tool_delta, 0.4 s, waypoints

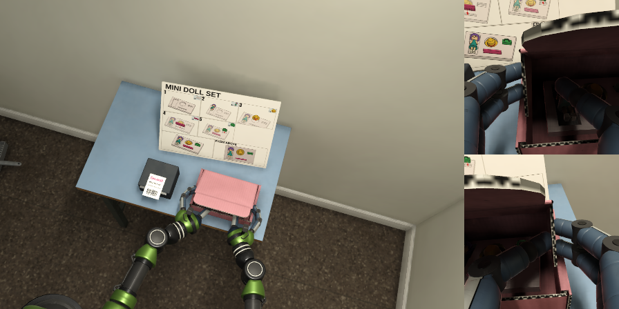R 160 1580 448, 28 22 93, 96 -1 -28, 0, tips 0 3 140, 12 17 145, -12 17 145. L -14 1581 500, 32 22 92, 93 11 -35, 27, tips 0 22 145, 12 -23 147, -12 -22 147. Base. Camera 2477, 6 92 38, 100 -6 0

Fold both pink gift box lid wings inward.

R500500500500500500500t500514490i500481492m500483493 L499495491498498497496t500500500i500507498m500501500 B500500500
